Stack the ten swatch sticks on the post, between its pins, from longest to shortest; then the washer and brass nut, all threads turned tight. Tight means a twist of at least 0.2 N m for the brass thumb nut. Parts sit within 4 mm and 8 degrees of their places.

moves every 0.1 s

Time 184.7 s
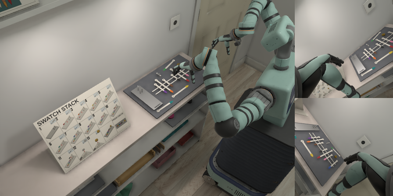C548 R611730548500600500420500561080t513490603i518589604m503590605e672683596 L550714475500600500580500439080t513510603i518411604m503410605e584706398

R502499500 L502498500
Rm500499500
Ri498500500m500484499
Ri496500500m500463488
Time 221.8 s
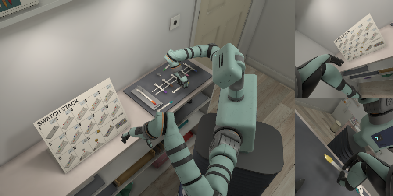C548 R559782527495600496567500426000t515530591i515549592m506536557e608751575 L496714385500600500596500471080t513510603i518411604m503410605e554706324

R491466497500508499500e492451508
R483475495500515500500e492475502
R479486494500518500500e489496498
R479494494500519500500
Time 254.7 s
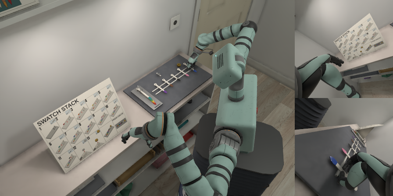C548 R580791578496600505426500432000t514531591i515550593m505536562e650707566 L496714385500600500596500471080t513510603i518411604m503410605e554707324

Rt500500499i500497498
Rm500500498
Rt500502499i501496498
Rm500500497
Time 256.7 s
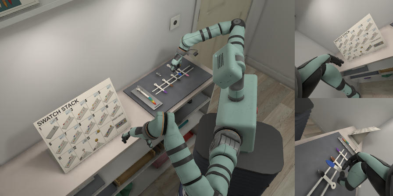C548 R548774551498600503426501432000t514530591i516548592m505537557e635707572 L496714385500600500596500471080t513510603i518411604m503410605e554706324

R459499465499500500500
R460499466e454510508
R460499466e450507503
R460499465499501500500
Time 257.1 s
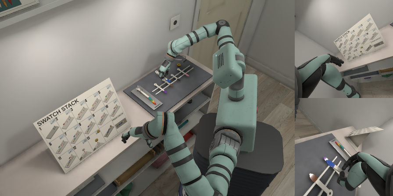C548 R529775537499600502426501432000t514530591i516548592m505537557e615711575 L496714385500600500596500471080t513510603i518411604m503410605e554706324

R461500465
R461500466
R461499467499500501500
R462499468
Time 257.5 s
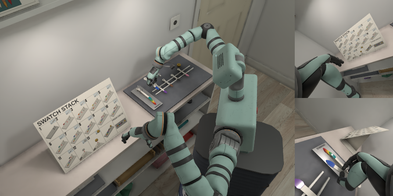C548 R512775522500600500426500433000t514530591i516548592m505537557e593714573 L496714385500600500596500471080t513510603i518411604m503410605e554706324

R468499472
R475499478500500500500e469501485
R486499488
hold
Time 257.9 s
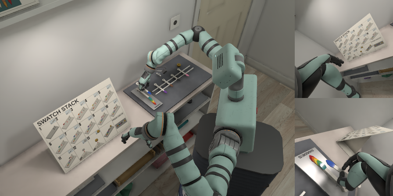C548 R502775514501600500426501432000t514530591i516548592m505537557e580715567 L496714385500600500596500471080t513510603i518411604m503410605e554707324

hold
hold
R501499501500500501500
hold
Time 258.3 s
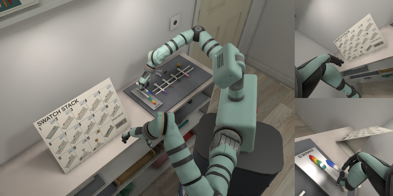C548 R502775514500600500426500432000t514530591i516548592m505537557e580715567 L496714385500600500596500471080t513510603i518411604m503410605e554707324

hold
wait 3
Rt501503498
R502499501
hold
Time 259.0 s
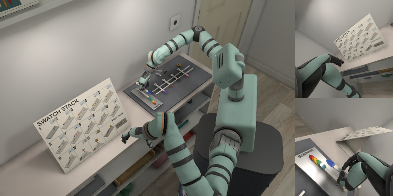C548 R502775515500600500426500432000t515530590i516548592m505537557e580715567 L496714385500600500596500471080t513510603i518411604m503410605e554707324

hold
R501498500
hold
R501500500498501498500
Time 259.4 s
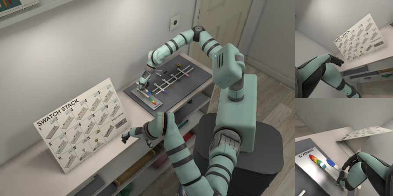C548 R502775515500600500426500432000t515530590i516548592m505537557e580715567 L496714385500600500596500471080t513510603i518411604m503410605e554707324

R500503501495502495500
R500504501494503494500
R500503501495502495500
R501503501497501497500
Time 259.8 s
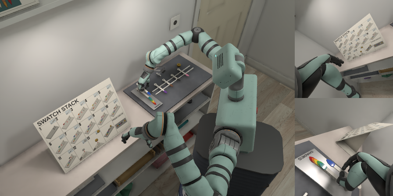C548 R502777515508599492424501435000t515530590i516548592m505537557e579718567 L496714385500600500596500471080t513510603i518411604m503410605e554707324

R501503500
R501502500
R501503500
R501504500
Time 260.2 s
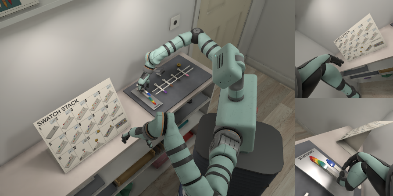C548 R502779515508599491424501435000t515530590i516548592m505537557e579719567 L496714385500600500596500471080t513510603i518411604m503410605e554707324

R501504500
R501503500
hold
hold
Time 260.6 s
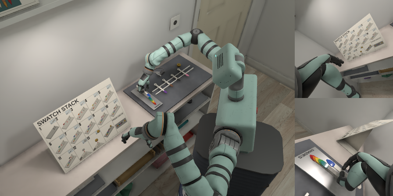C548 R502781515508599491424501435000t515530590i516548592m505537557e578720567 L496714385500600500596500471080t513510603i518411604m503410605e554707324

hold
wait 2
R502508501
R502516501500499501500t501502499i500498499
R501511500t500501500i500499500
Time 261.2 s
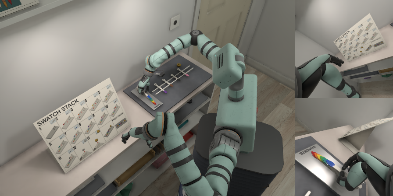C548 R502785515508599491424500435000t515530590i516548593m505537557e578722567 L496714385500600500596500471080t513510603i518411604m503410605e554707324

R501503500t500499500i500501500
Rt500498500i500502500
Rt500497500i500503500
Rt500497500i500504500m500500502
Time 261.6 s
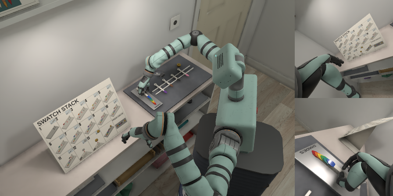C548 R502786515508599491424500435003t515528590i516550593m505537557e578723567 L496714385500600500596500471080t513510603i518411604m503410605e554707324

Ri499503499m500500503
Rm500499504
hold
Rm500500502
hold
Rm500500501
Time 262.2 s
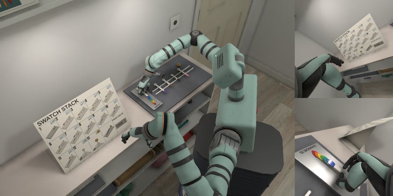C548 R502786515508599491424500435006t515526590i515553592m505536562e578723567 L496714385500600500596500471080t513510603i518411604m503410605e554707324

Rm500500501
R502497500
R503487500504500504500
R508477503508500508500
R526481512507499507500
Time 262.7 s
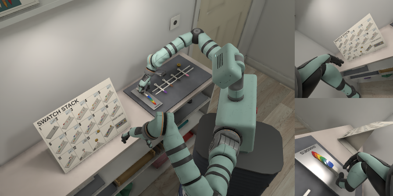C548 R503781516502600498424500435006t515526590i515553592m505536562e581718568 L496714385500600500596500471080t513510603i518411604m503410605e554707324

R543491522505498504500e540486516
R549499527503498502500
R548504526502498501500
R537508520501499501500
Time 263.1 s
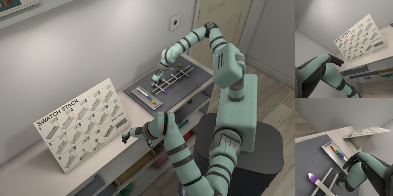C548 R523780526496600503426500433006t515526590i515553592m505536562e601714575 L497714385500600500596500471080t513510603i518411604m503410605e554707324

R526509514501499500500
R514506507
hold
hold
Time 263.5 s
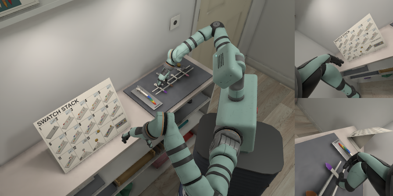C548 R529783529496600504427500432006t515526590i515553592m505536562e608714576 L496714385500600500596500471080t513510603i518411604m503410605e554706324

hold
hold
R500509500
R499518500
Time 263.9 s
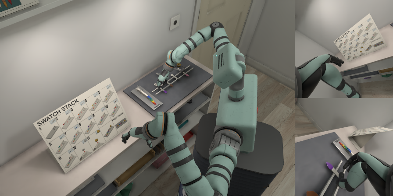C548 R529786530496600504427500432006t515526590i515553592m505536562e607714576 L496714385500600500596500471080t513510603i518411604m503410605e554706324

R499519500
R500516500
R501508500
R501501500
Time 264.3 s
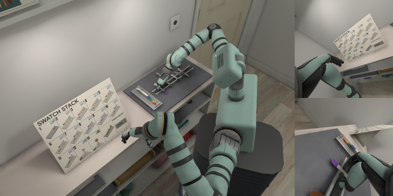C548 R529791530496600504427500432006t515526590i515553591m505536562e605717576 L496714385500600500596500471080t513510603i518411604m503410605e554706324

hold
Rt499502500i500498500
Rt500504500i501495500
hold
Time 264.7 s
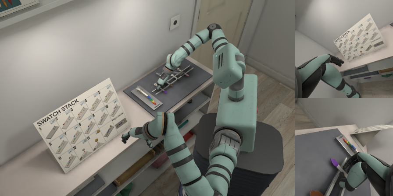C548 R528791530496600504427500432002t515528590i515551591m505536562e605717576 L496714385500600500596500471080t513510603i518411604m503410605e554706324

Rt500503500
Rt500502500i500496500
Rt500498500i500499500
Rt500500499i500498499m500500498
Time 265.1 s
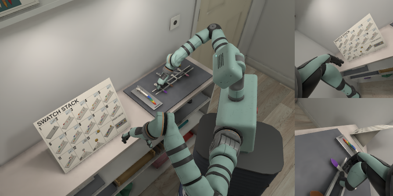C548 R529791530496600504427500432001t515529591i515549592m505536562e605717576 L496714385500600500596500471080t513510603i518411604m503410605e554706324

Ri500499499
Rt500502499i500498499m500500497
hold
Rm500500498
R501497500m500500498
R501488500
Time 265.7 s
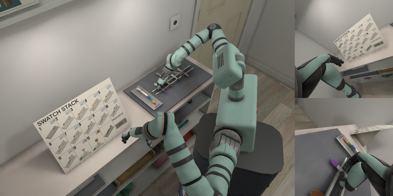C548 R529791530496600504427500432000t515529590i515548591m505536558e605717576 L496714385500600500596500471080t513510603i518411604m503410605e554706324

R500476499
R497465497
R491462494
R476472487499500499500e476493494
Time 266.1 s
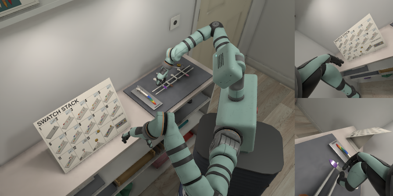C548 R527778528496600504427500432000t515529590i515548591m505536557e606713575 L497714385500600500596500471080t513510603i518411604m503410605e554706324

R461485479498501498500e456499490
R455495476498501498500e450504486
R458500477498500499500
R467500481498500500500
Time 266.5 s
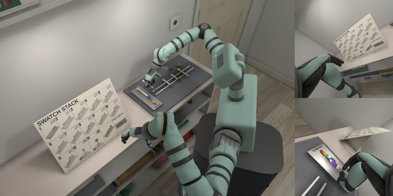C548 R508775519500600501426501432000t515529590i515548591m505536557e587714570 L496714385500600500596500471080t513510603i518411604m503410605e554706324

R477500487499501500500
R488499493
hold
hold
